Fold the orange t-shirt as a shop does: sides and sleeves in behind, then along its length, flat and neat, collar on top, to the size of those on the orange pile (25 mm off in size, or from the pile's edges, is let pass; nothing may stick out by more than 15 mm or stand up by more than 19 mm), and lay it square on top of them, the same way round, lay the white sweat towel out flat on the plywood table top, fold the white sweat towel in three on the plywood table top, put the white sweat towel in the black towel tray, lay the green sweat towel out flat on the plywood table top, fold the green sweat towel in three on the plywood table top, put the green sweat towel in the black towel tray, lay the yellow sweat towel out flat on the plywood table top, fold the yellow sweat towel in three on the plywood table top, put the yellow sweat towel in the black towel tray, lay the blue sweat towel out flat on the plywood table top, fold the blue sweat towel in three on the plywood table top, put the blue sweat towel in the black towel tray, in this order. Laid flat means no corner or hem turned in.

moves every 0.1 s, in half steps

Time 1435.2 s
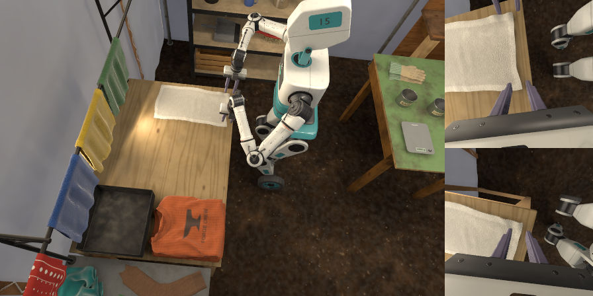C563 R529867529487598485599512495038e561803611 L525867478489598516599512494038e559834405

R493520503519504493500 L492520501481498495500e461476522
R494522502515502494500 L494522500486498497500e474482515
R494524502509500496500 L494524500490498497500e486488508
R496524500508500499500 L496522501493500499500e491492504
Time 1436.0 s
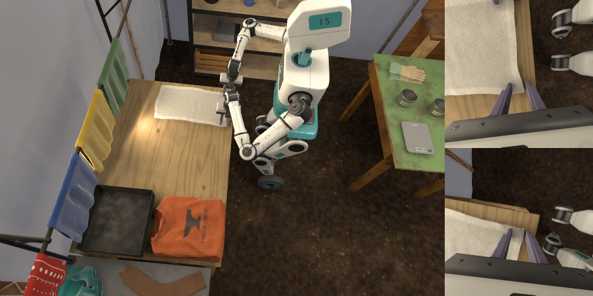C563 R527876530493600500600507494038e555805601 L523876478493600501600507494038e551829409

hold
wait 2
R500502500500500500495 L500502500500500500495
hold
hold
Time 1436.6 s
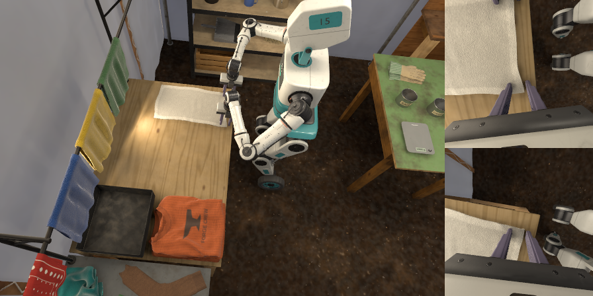C563 R527876530492600500600508494033e555805601 L523876478492600501600508495038e551828409

hold
hold
L502502499501500497497
hold
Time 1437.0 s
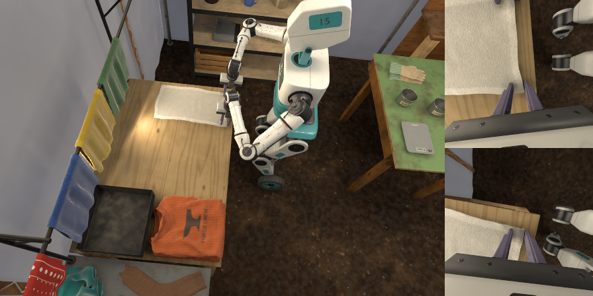C563 R527876530492600500600508494033e555805601 L523876478493600501600507495030e551828409

hold
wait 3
L500504500500500500503
hold
hold
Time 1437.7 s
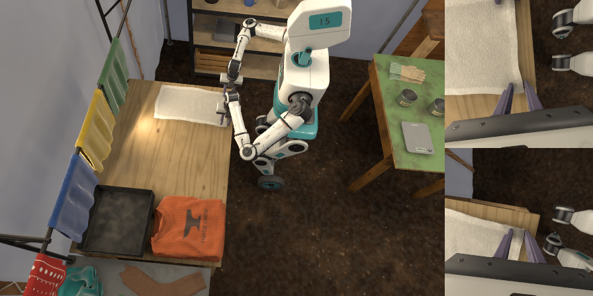C563 R527876530492600500600508494033e555805601 L523876478492600501600508495030e551828409

hold
hold
L502502499499500498497
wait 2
L500502500500500500509
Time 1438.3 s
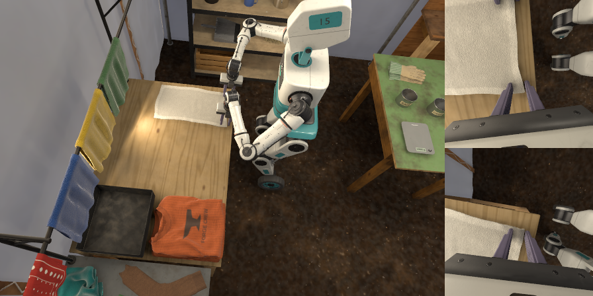C563 R527876530492600500600508494033e555805601 L523876478493600501600507495030e551828409

hold
hold
hold
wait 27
R500502500502500499494 L499502498499502498494
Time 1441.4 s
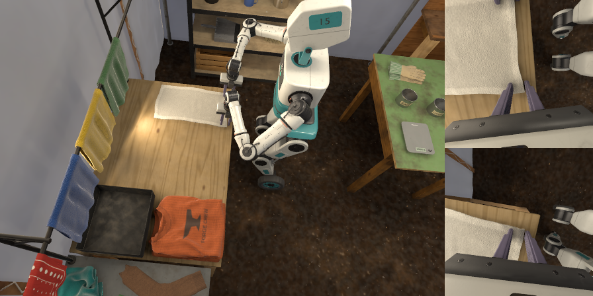C563 R527876530492600500600508494033e555805601 L523876478493600501600507495032e551828409

R498502501 L497504499e495492498
R496502500499500498490 L496504500500500500490e493486494
R494502500 L494504500e493486494
R494504500500500500490 L496504500499500498493e495490498
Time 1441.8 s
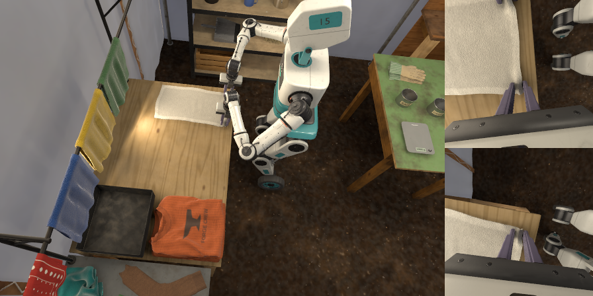C563 R527876530493600500600507494023e555805601 L522876478492600501600508494022e550826408

R494504500 L496504500e497494497
R496504501500500500496 L496504500500500500495
R494504500
R494504500499500498497 L496506500499500498497
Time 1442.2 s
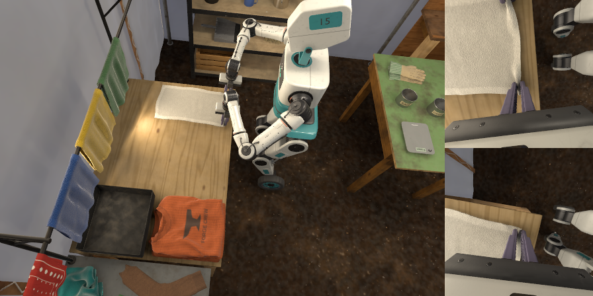C563 R526876530492600500600508494011e555805601 L522876478492600501600508494010e549825408

R494504500 L494506500
R494506500 L494506500
R494506500 L494506500
R492506501 L494506500
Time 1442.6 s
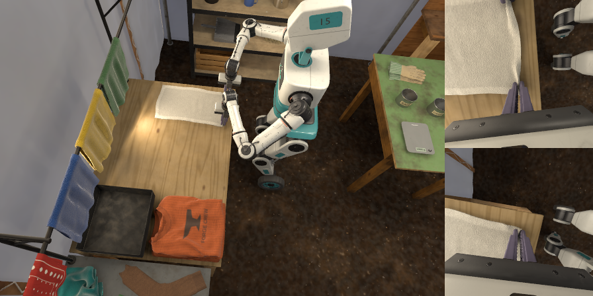C563 R525876530493600500600507494007e555805600 L521876478493600501600507494006e549825408

R492506501 L494508500
hold
R496506501
hold
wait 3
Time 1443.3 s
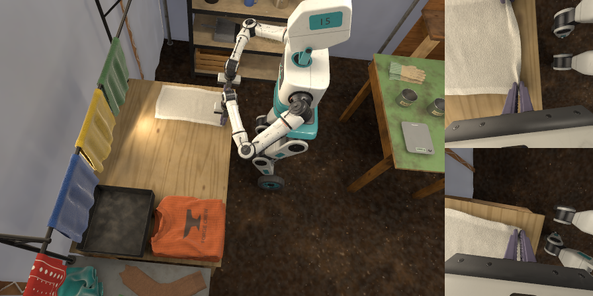C563 R524876530493600500600507494007e555805600 L520876478493600501600507494006e549825409

R496498501 L497498499
R493488503501502497500 L496488500501500497500e491484499
R493478503500502496495 L494478500500500496500e482470499
R494470502500500496500 L494472500500500494500e478460500
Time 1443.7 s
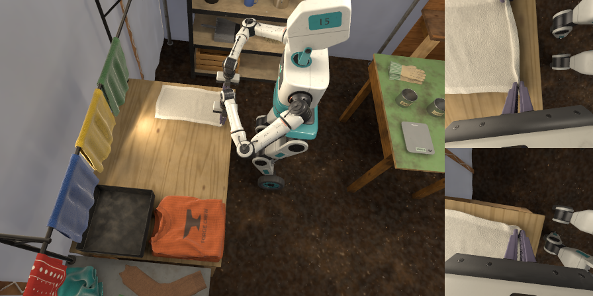C563 R523873530495600500600505494007e554804600 L519873478495600501600505494006e547821408

R495466504501500493500 L493468503500500494500e477458503
R495464504501500493500 L493466503500500494500e477456503
R497466503499500492500 L493464503499500492500e478458505
R497466503499500492500 L493464505501500491500e481458506
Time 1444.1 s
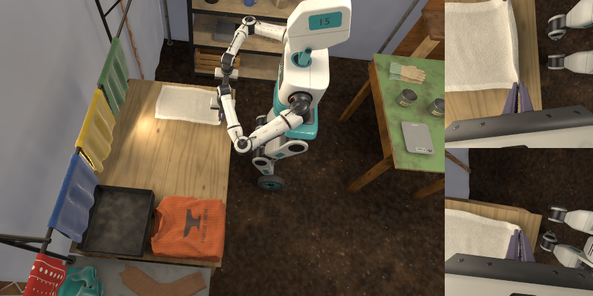C563 R522865531501600500600499494004e553800599 L517865479501600500600499494006e542812409

R495468504501500491500 L494468507501500491500e483460507
R499470503501500491500 L493470505499500492500e485468510
R499474503499500492500 L495474504499500492500e489476509
R500480504500500494500 L497480503e491480506
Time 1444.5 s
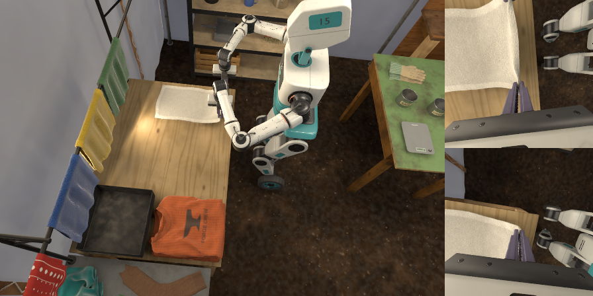C563 R521859532506600500600494494004e552797598 L516859480506600500600494494006e539805411

R501488502 L498488501
L498496501
hold
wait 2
B501500500
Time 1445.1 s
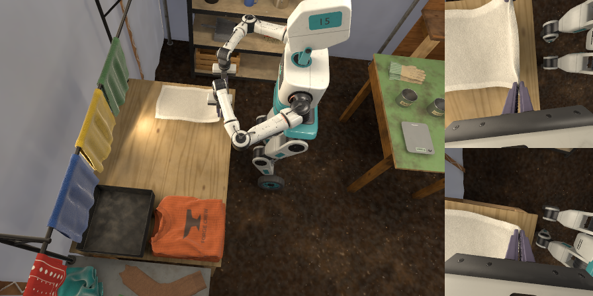C563 R522858532507600500600493494004e552796598 L516858480507600500600493494006e538803411

L500500500499500498500
B502500501
B504500501
B505500501
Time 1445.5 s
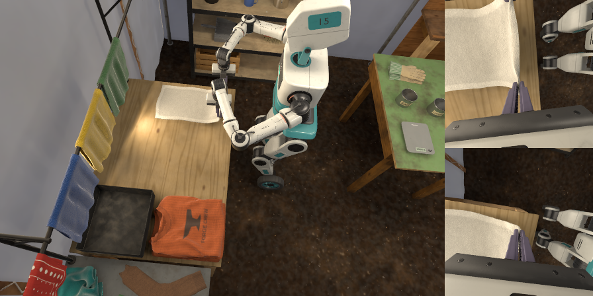C563 R520858532507600500600493494004e551796598 L515858480507600500600493495006e537803412

B505500501
B506500501
L502500499 B507500501
B507500501
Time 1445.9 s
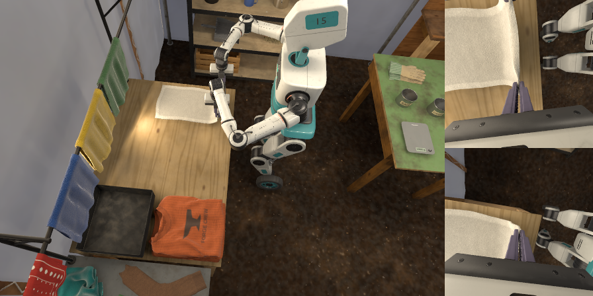C563 R517858532507600500600493494004e548796598 L512858480507600500600493495006e535803412

B508500502
B509500502
B509500502
B509500502
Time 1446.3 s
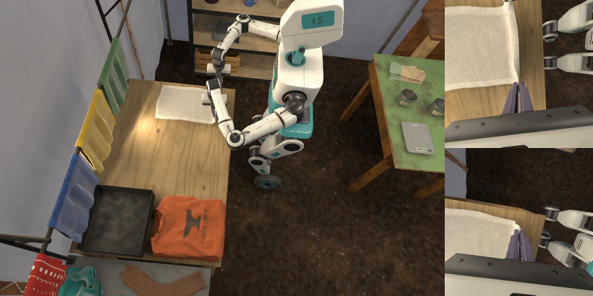C563 R514858532507600500600493495004e544796598 L508858480507600500600493495006e532803411

B510500502
B511500502
B511500502
B511500502
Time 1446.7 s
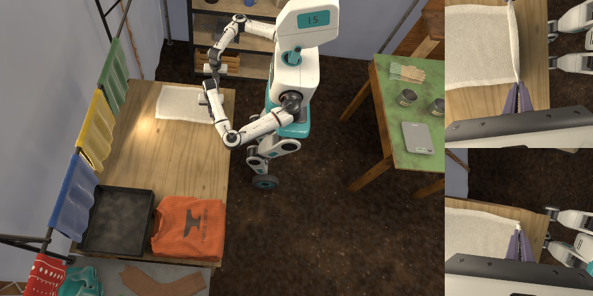C563 R509858532507600500600493495004e538796598 L504858480507600500600493496006e528803411

B510500502
B510500502
B510500502
B511500502
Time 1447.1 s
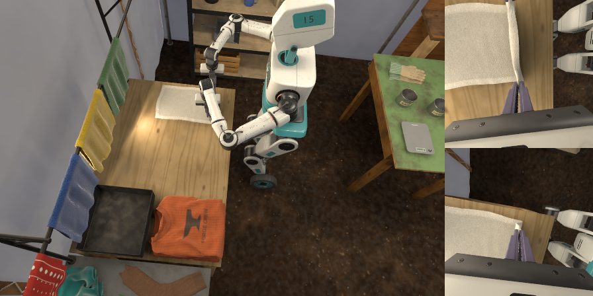C563 R504858531507600500600493496004e533796598 L500858479507600500600493497006e524803411

B511500502
B510500502
B509500502
B508500502
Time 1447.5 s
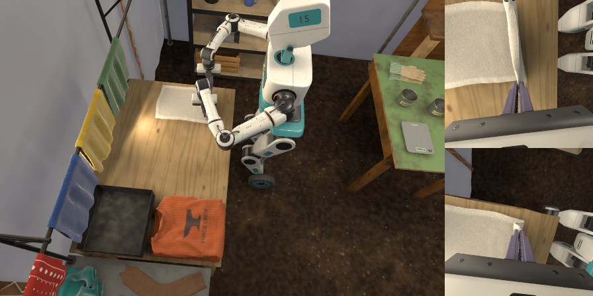C563 R500858531507600500600493497004e528796598 L496858479507600500600493497006e520803411

B508500501
B507500501
B507500501
B506500501
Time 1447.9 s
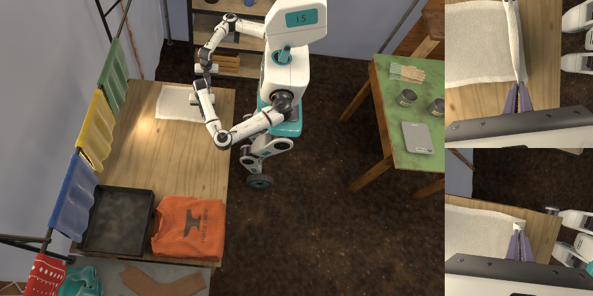C563 R497858531507600500600493497004e525796598 L493858479507600500600493498006e517803411

B505500501
B504500501
B503500501
B502500501
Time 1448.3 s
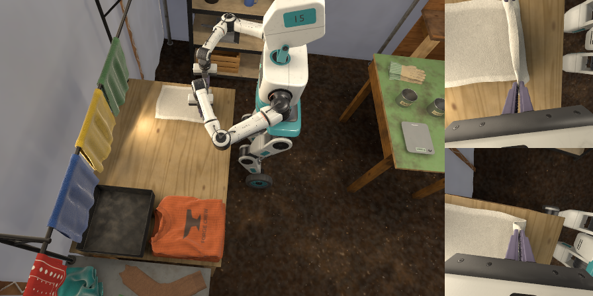C563 R495858531507600500600493497004e523796598 L491858479507600500600493498006e516803411

hold
hold
hold
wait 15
R492500501499500498500 L492500501
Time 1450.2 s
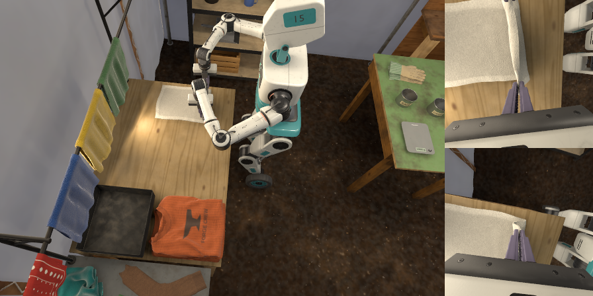C563 R495858531507600500600493497004e522796598 L491858479507600500600493498006e515803411

R483500505 L483500505499502498500
R476502505500502496500 L477502507500502496500
R474502506500502496500 L476502505500502496500
R474502504 L474502506
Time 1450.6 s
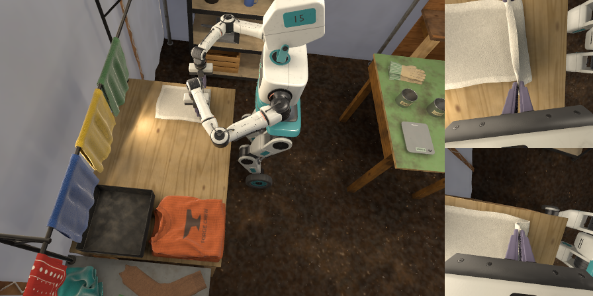C563 R489858532510600500599490496004e522796596 L486858480510599500599490497006e514803414

R472504505499502496500 L473504507499502498500
R470506506 L471504508500502496500
R470506506500502496500 L470506506500502496500
R470508506500502494500 L470508506500502496500
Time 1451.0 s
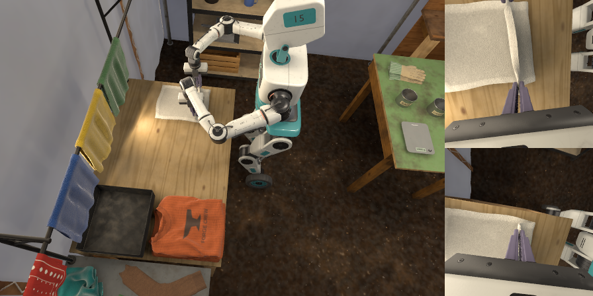C563 R483859533513599500599487495004e520797593 L480859482513599500599487495006e512803419

R470510506499502492500 L471510508500502494500
R471514508499500492500 L473514507499502492500
R471518508499500492500 L472518505499500492500
R473522507501500493500 L474520504500500494500
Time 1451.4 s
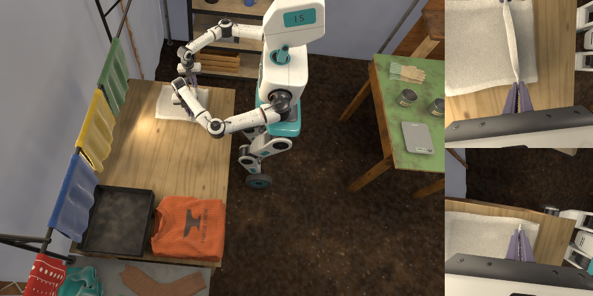C563 R476862535520598499598480494004e519797587 L473863483520598499598480495006e509802426

R476524505501500493500 L476522505500500494500
R480524504500500494500 L480524504500500494500
R482522503500500494500 L484524502500500494500
R486522502500500494500 L486524503500500496500
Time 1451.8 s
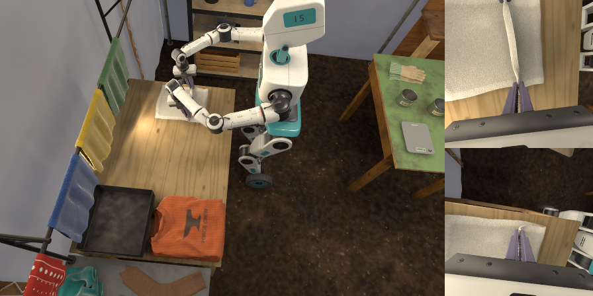C563 R472868535525597499597475495004e517799580 L469868484525597499597475495006e508803433

R490522502500500496500 L490522502500500496500
R492522501500500496500 L492522501499500496500
R494518502 L494518502
R498512501 L496510501
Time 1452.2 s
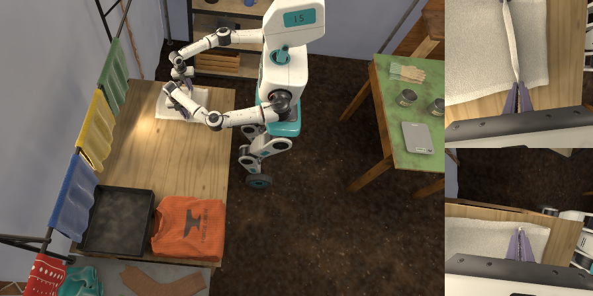C563 R471872536527596499596473495004e517801575 L468872484527596498596473495006e508804437

L498504501500500500500
hold
R500498500499500498500 L500500500
hold
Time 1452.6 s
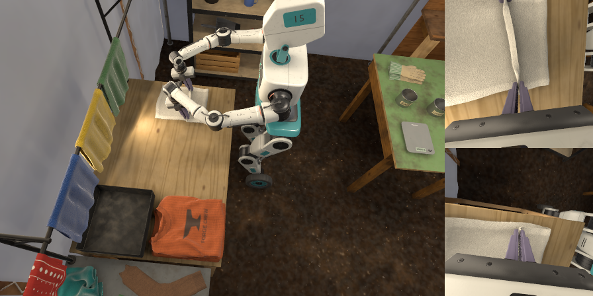C563 R470872536527596499596473495004e517801575 L468872484527596498596473495006e508805438

hold
R497502503 L497502503501500497500
R494502507501500497500 L494502507
R493502509500500496500 L493502509501500497500
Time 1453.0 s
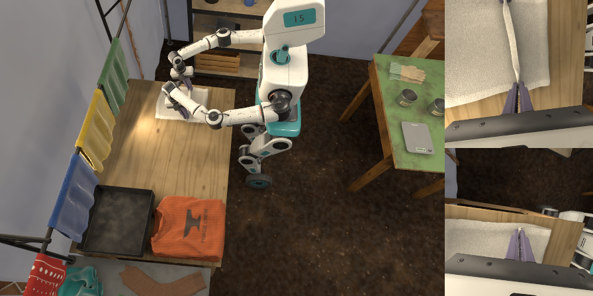C563 R470872537529596499596471495004e517801573 L467872485528596499596472495006e507804440

R495502509 L494502507499500498500
L497502503499500498500
hold
R500500500
hold
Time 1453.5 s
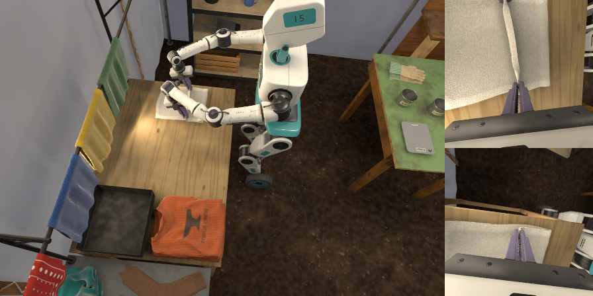C563 R469872537529596499596471495004e516801572 L466873486530596499595470495006e507804443

R500500500500500500526 L500500500500500500524
hold
hold
hold
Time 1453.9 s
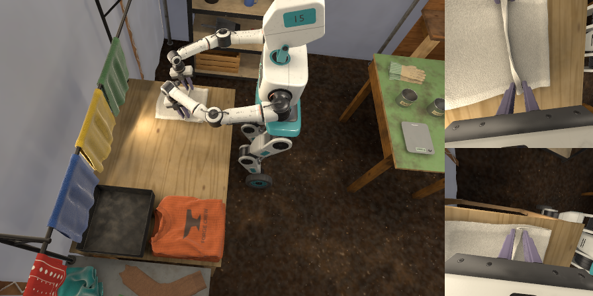C563 R469872537529596499596471495030e516801572 L466873486529596499595470495029e507804443

hold
hold
hold
hold
R489498500500500504500 L487498501500500506500
